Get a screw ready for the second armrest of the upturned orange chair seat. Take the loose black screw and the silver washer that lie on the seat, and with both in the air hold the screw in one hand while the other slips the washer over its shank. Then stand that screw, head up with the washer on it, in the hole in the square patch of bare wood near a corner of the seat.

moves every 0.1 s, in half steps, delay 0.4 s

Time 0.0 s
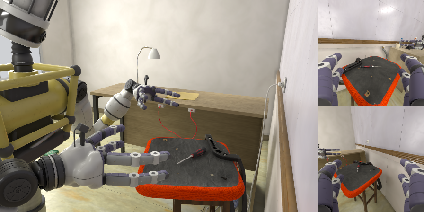C515 R488584427577507564564504423202t529383735i529616735m471616735r471384735e353658322 L507591602558507419419491441202t529617735i529383734m471383734r471617734e383675655

hold
R500496500 L500496500
R500488500e498482493 L500488500e508494494
R500478500e493466489 L500478500e512486486
R498466499e492454491 L499468502e510476488
R500462500e495450490 L500462500e511466493
R500454500e501446490 L500452500e514462499
R500448500e503444490 L500448500e516458503
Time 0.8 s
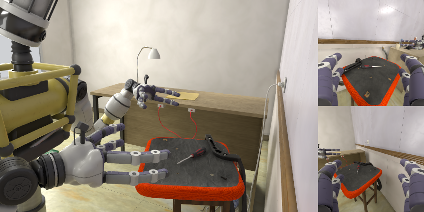C515 R488582427577507564564504423202t529383735i529616735m471616735r471384735e354657322 L507589602558507419419491441202t529617735i529383734m471383734r471617734e384675655

R500452500e501448493 L500454500e510460501
R500460500e495454496 L500460500e504464495
R500462500e493456496 L500462500e504464493
R498460499e494456498 L500460500e504462495
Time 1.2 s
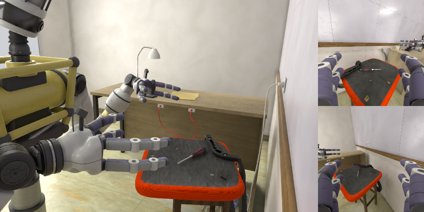C515 R488572427577507564564504423202t529383735i529616735m471616735r471384735e353646320 L507579602558507419419491441202t529617735i529383734m471383734r471617734e387668653

R500460500e497456497 L500458500e505462497
R500460500e495456496 L500460500e504462495
R500462500e495456496 L501462498e503462497
R500460500e498456496 L501460498e503462497
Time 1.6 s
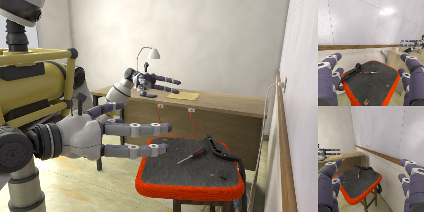C515 R488562427577507564564504423202t529383735i529616735m471616735r471384735e353635318 L507570602558507419419491441202t529617735i529383734m471383734r471617734e388659652

R500460500e497456497 L500460500e503462497
R500462500e497456497 L500462500e501462496
R500460500e496456499 L500460500e501462496
R500460500e497456497 L500460500e503462497
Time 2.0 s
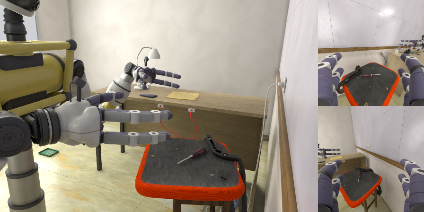C515 R488553427577507564564504423202t529383735i529616735m471616735r471384735e352625318 L507561602558507419419491441202t529617735i529383734m471383734r471617734e389650652

R500460500e498456496 L500458500e504462498
R500460500e498456496 L500460500e504462498
R498464499e495458496 L500464500e501464496
R500462500e497458497 L500462500e502464494
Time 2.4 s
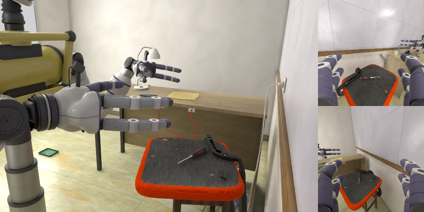C515 R488545427577507564564504423202t529383735i529616735m471616735r471384735e352615317 L507552602558507419419491441202t529617735i529383734m471383734r471617734e390642651

R500462500e494458498 L500464500e501464493
R500470500e488460498 L500472500e498466487
R500482500e490470497 L500480500e499478489
R500492500e495486496 Le501492496
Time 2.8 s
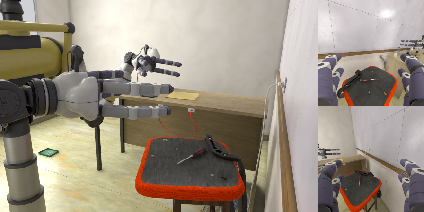C515 R488536427577507564564504423202t529383735i529616735m471616735r471384735e351605316 L507543602558507419419491441202t529617735i529383734m471383734r471617734e390633650

hold
R500498500
hold
hold
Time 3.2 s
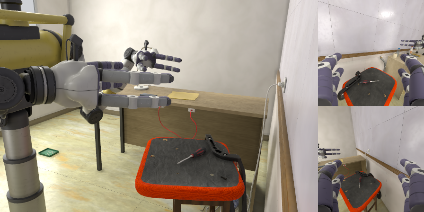C515 R488531427577507564564504423202t529383735i529616735m471616735r471384735e350597316 L507538602558507419419491441202t529617735i529383734m471383734r471617734e390626648

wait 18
Rt500505500i500496500m500496500r500504500 L510510482503500503500t500495500i500505500m500505500r500495500
Rt500512500i500488500m500488500r500512500 L521524463509500505500t500488500i500512500m500512500r500488500
L536538442514500509500t500488500i500512500m500512500r500488500
Rt500509500i500489500m500489500r500511500 L544546430517500511500t500491500i500511500m500511500r500489500
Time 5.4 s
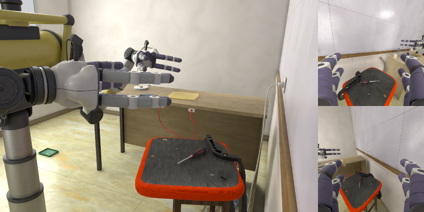C515 R488530427577507564564504423202t529383735i529616735m471616735r471384735e350597315 L507538602558507419419491441202t529617735i529383734m471383734r471617734e391626648

Rt500506500i500489500m500489500r500511500 L547552422519502511500t500494500i500511500m500511500r500489500
Rt500505500i500489500m500489500r500511500 L549552421521500512500t500495500i500511500m500511500r500489500
Rt500505500i500489500m500489500r500511500 L547552422521500512500t500494500i500511500m500511500r500489500
Rt500507500i500489500m500489500r500511500 L547552422519500511500t500493500i500511500m500511500r500489500
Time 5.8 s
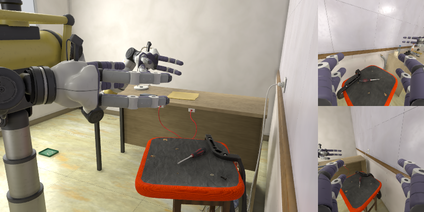C515 R488530426577507564564504423186t529394735i529606735m471606735r471394735e350597315 L511543595557514419419491441187t529606735i529394735m471394735r471606735e392625650

Rt500508500i500489500m500489500r500511500 L547552422519500511500t500492500i500511500m500511500r500489500e560466525
Rt500508500i500489500m500489500r500511500 L547552422519500511500t500492500i500511500m500511500r500489500e571464521
Rt500508500i500489500m500489500r500511500 L549552421519500511500t500492500i500511500m500511500r500489500e580460520
Rt500509500i500489500m500489500r500511500 L549552421519500511500t500491500i500512500m500512500r500488500e586458513
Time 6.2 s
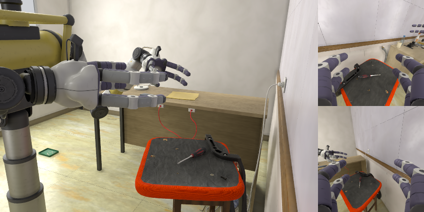C515 R488530427577507564563504423166t529401735i529593735m471593735r471407735e350597315 L522555577554531422419493441166t529598735i529407735m471407735r471593735e401618658

Rt500509500i500489500m500489500r500511500 L549552421521500510500t500491500i500512500m500512500r500488500e594458501
Rt500509500i500489500m500489500r500511500 L547552422521500510500t500491500i500512500m500512500r500488500e595464486
Rt500510500i500489500m500489500r500511500 L547550422518500510500t500491500i500512500m500512500r500488500e597470472
Rt500510500i500488500m500488500r500512500 L547548422517502511500t500490500i500512500m500512500r500488500e594478456
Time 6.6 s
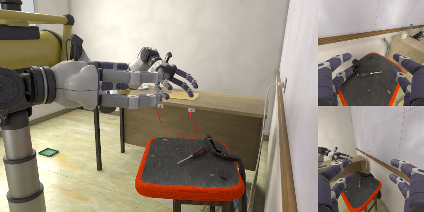C515 R488530427577507563563504423143t529411735i529580735m471580735r471420735e350597315 L533568560550547427419494441143t529588735i529420735m471420735r471580735e416610663

Rt500510500i500488500m500488500r500512500 L547550422518502510500t500490500i500512500m500512500r500488500e593484442
Rt500510500i500488500m500488500r500512500 L549552421518502510500t500490500i500512500m500512500r500488500e592490428
Rt500511500i500488497m500488497r500512497 L548552418518500510500t500489500i500512495m500512495r500488495e587492419
Rt500512500i500488490m500488490r500512490 L550552419518500510500t500488500i500512488m500512488r500488488e583490411
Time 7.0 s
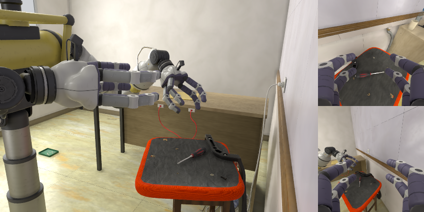C515 R488530427577507563563504423118t529423735i529567735m471567735r471433735e350597316 L543580542545561435420496440117t529577735i529434735m471434735r471565735e438602661

Rt500512500i500488484m500488484r500512484 L550552419519500511500t500488500i500512481m500512481r500488481e578490404
Rt500512497i500487479m500487479r500513479 L550554416519500511500t500488498i500512481m500512481r500488481e572488399
Rt500513489i500489485m500489485r500511485 L550552416518500510500t500487489i500511487m500511487r500490487e568484398
Rt500512484i500490492m500490492r500510492 L548550418519500508500t500488483i500510494m500510494r500490494e559482398
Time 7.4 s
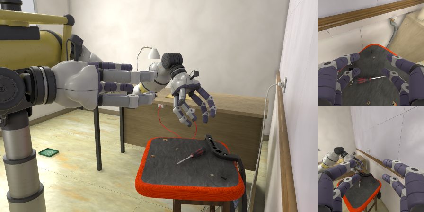C515 R488530427577507563563504423091t529436735i529552734m471552734r471448734e350597316 L554592525538574444419497441089t529564735i529449734m471449734r471551734e459599645

Rt500511482i500491498m500491498r500509498 L550554416519500508500t500489481i500510499m500510499r500490499e557478391
Rt500511485i500489499m500489499r500511499 L550554419519500508500t500489486i500510500m500510500r500489500e551474393
Rt500509492i500495500m500495500r500505500 L547560422518500507500t500491492i500505500m500505500r500495500e542476397
Rt500507496i500495500m500495500r500505500 L544566430516498506500t500493497i500504500m500504500r500496500e530480408
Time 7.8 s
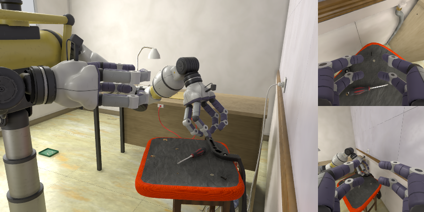C515 R488530426577507563563504423057t529452731i529535713m471535713r471465713e350597316 L564604508530584455419497442057t529548732i529466712m471466712r471534712e475596624

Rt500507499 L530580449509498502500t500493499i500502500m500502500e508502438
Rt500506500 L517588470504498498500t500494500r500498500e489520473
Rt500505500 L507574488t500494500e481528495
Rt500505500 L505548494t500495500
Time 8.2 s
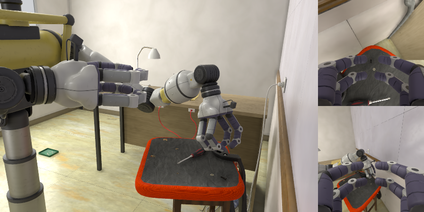C515 R488530427577507563563504423031t529467711i529524710m471524710r471476710e350597316 L575617491521592467418498443031t529533712i529476711m471476711r471523711e487589599

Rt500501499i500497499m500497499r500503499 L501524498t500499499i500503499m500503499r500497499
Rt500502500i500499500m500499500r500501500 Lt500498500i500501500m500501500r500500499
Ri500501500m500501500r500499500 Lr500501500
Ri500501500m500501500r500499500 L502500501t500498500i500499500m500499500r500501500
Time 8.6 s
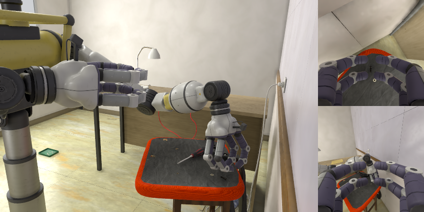C515 R488530427577507564563504423022t529475711i529522711m471522711r471478711e350597315 L579634483518595473418499442021t529525711i529478711m471478711r471522711e488590589

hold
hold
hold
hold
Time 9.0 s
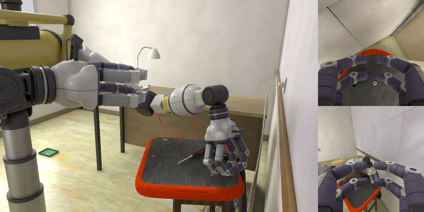C515 R488530426577507564564504423018t529477710i529521710m471521710r471479710e350597315 L579637483520594472419500442017t529522711i529480710m471480710r471521710e487592590

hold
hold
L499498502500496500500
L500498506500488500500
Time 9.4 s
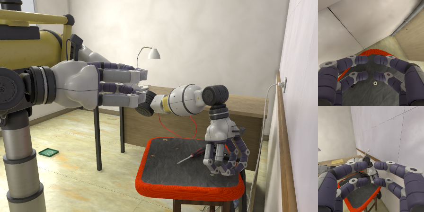C515 R488530427577507564564504423018t529478711i529522710m471522710r471478710e350597315 L580637483520594472419500442017t529521710i529479710m471479710r471521710e487592590

L501496511500478500500
L500494513500470500500
L500492516500466500500
L500494516500464500500
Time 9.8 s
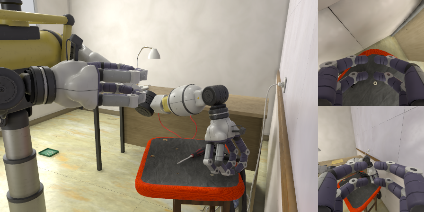C515 R488530427577507564564504423018t529478711i529522710m471522710r471478710e350597315 L580637483520594472419500441017t529521710i529479710m471479710r471521710e487592590

L500494518500462500500e502498504
L499494517503464500500e508488509
L501492517503464500500e517474514
L500494516502464501500e523464519
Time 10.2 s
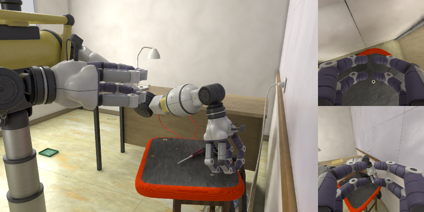C515 R488530426577507564564504423018t529478711i529522710m471522710r471478710e350597315 L580636486526594477434500425017t529521710i529479710m471479710r471521710e485594591

L501494517499464502500e523466517
L501494517499466502500e519470511
L501492517499464502500e524462509
L501492517500464503500e526454509
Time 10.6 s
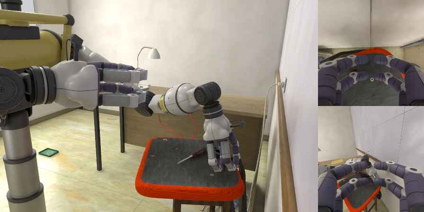C515 R488530427577507564564504423018t529478711i529522710m471522710r471478710e350597315 L580635491532594486458500409017t529521710i529479710m471479710r471521710e486592593

L501492517500466503500e528450508
L501492517500466503500e521462500
L503492518500464503500e519464495
L503496518499464502500e523458498
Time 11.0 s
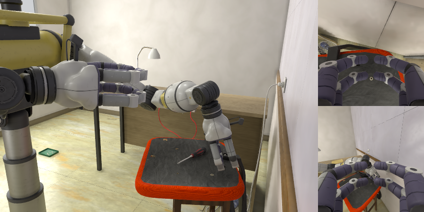C515 R488530427577507564564504423018t529478711i529522710m471522710r471478710e350597315 L581633495535594495486500401017t529521710i529479710m471479710r471521710e491585596

L503498518500464500500e521458497
L501502517502464501500e518464491
L501506517500464503500e516470487
L503506515500464503500e509482484
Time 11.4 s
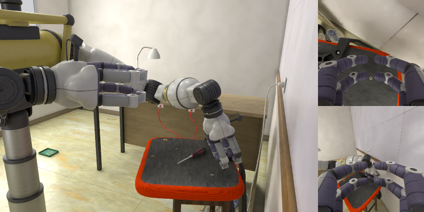C515 R488530427577507564564504423018t529478711i529522710m471522710r471478710e350597315 L581632499534594505515500401017t529521710i529479710m471479710r471521710e496576596

L501506517499466502500e512476486
L503506515500464500500e510476485
L503506518502464501500e508482481
L503506515500464503500e510476482
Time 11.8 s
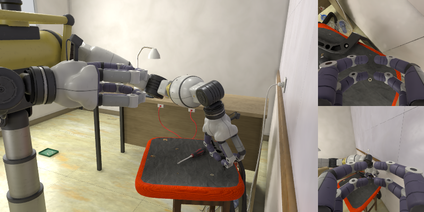C515 R488530426577507564564504423018t529478711i529522710m471522710r471478710e350597315 L581632504532594514542500409017t529521710i529479710m471479710r471521710e500568595

L503506518500464500500e509482484
L503506518500464500500
L503506518500466500500e504496480
L504506517500466500500e509480484
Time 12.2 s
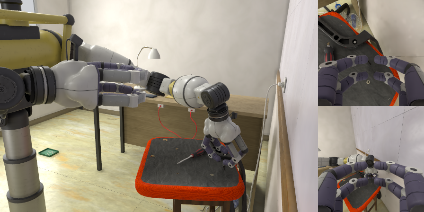C515 R488530426577507564564504423018t529478711i529522710m471522710r471478710e350596315 L582634508526594522566500425017t529521710i529479710m471479710r471521710e502564591

L503506515500464500500e507484482
L503506518500464500500e504496480
L503506518500466500500e503500481
L504504517500468500500
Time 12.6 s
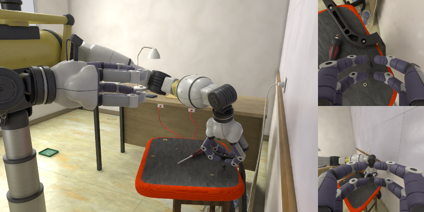C515 R488530426577507564563504423018t529478711i529522710m471522710r471478710e350597315 L582635512518594529585500447017t529521710i529479710m471479710r471521710e503561588

L502504513501476498500
L502504507501486498500
L500502503501494498500
hold
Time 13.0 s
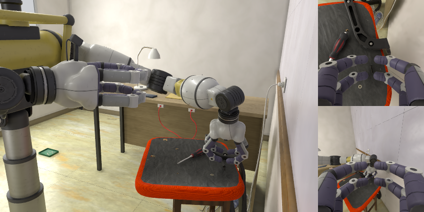C515 R488530426577507564564504423018t529478711i529522710m471522710r471478710e350597315 L582637516509594532596500472017t529521710i529479710m471479710r471521710e504559584

hold
hold
hold
L500504503
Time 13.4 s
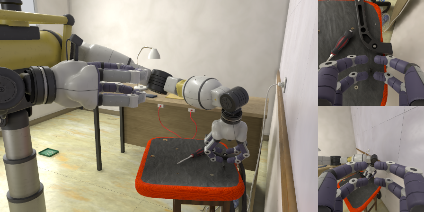C515 R488530427577507564564504423018t529478711i529522710m471522710r471478710e350597315 L582637518505594533599500485017t529521710i529479710m471479710r471521710e504560582

L502508504
L500510506
L500510506
L500510506
L502510504
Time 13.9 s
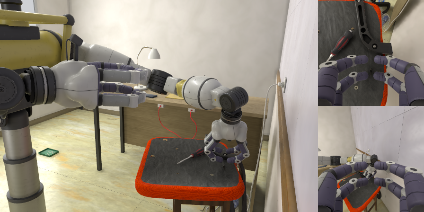C515 R488530426577507564564504423018t529478711i529522710m471522710r471478710e350597315 L582638518506594534599499485017t529521710i529479710m471479710r471521710e504560582

L502510504
L500508506
L500510506
L502510504
